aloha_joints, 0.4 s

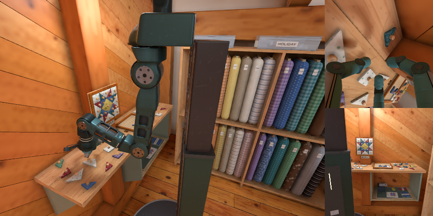R joints 1 1 121 1 -109 80, 430 -98 72, 28 -63 -73, -2 -76 65, 34, tips 0 -26 153, 22 13 152, -22 13 152. Torso joints 682. Base. Camera -25 555 635, 8 -90 -42, -100 -10 1
[0.025, 0.024, 2.107, 0.017, -1.899, 1.389, 0.23, 0.000, -0.026, 0.153, 0.022, 0.013, 0.152, -0.022, 0.013, 0.152, 0.682, 0.000, 0.000, 0.000]

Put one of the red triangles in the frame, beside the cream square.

[0.004, 0.180, 1.974, 0.209, -1.898, 1.718, 0.23, 0.000, -0.026, 0.153, 0.022, 0.012, 0.152, -0.022, 0.013, 0.152, 0.682, 0.000, 0.000, -0.001]
